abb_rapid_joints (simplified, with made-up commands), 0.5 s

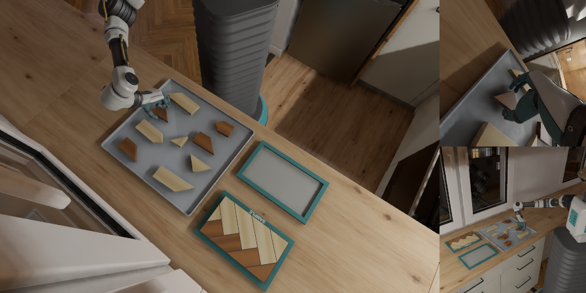R joints 1 61 84 101 -101 -132, 311 -467 22, 23 18 -96, -56 83 2, 49, tips 15 14 124, 24 79 126, 6 78 125, -10 40 66, -22 39 60. Torso joints 442. Base. Camera 891 -447 851, -38 15 -91, 39 92 -1
MoveAbsJ [1.1,61.5,83.8,100.6,-100.6,-132.0], v10, fine, tool0;
g_MoveTo 49.3;
Set_thumb [15.3,14.2,124.4];
Set_index [23.7,78.9,125.7];
Set_middle [6.2,78.0,125.4];
Set_ring [-9.7,39.8,66.4];
Set_little [-21.7,39.0,60.0];
Set_torso [442.2];
Set_base [0.0,0.0,0.0];

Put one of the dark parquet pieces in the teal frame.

MoveAbsJ [1.1,61.6,83.9,100.6,-100.6,-131.9], v10, fine, tool0;
g_MoveTo 25.7;
Set_thumb [15.3,18.6,124.0];
Set_index [23.7,69.8,125.7];
Set_middle [6.1,72.2,125.1];
Set_ring [-9.8,40.0,66.3];
Set_little [-21.1,39.2,59.6];
Set_base [-0.1,-0.1,0.0];
